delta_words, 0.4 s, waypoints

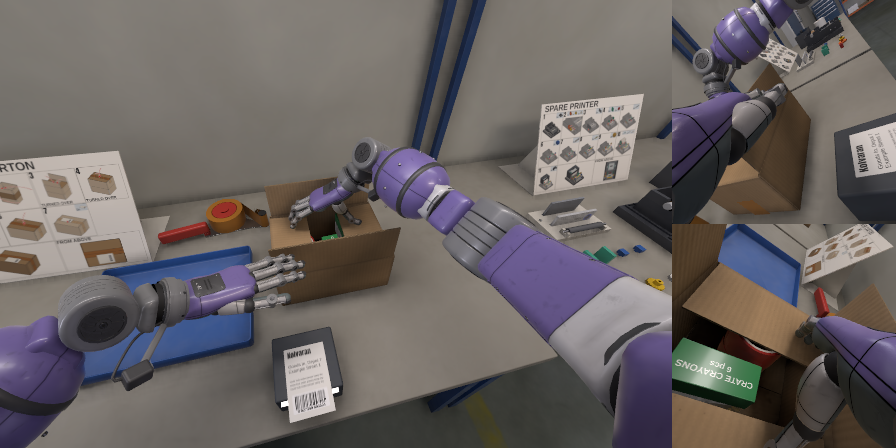R -26 493 475, 0 100 0, -100 0 -4, 96, tips 14 -36 106, 21 130 107, 4 130 108, -13 131 104. L -136 443 222, 25 95 17, -78 31 -54, 29, tips 55 -104 75, 27 -143 97, 5 -153 102, -17 -145 97. Base. Head -14 45. Camera 604, 0 71 70, 100 0 0

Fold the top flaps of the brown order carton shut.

R right 4 down 5 away 1 tipaway 0t499501500i500500500m499496502r500500500 L right 60 up 1 away 38 tipaway 0 close 1i500501500m500500500r500500501 B500500500
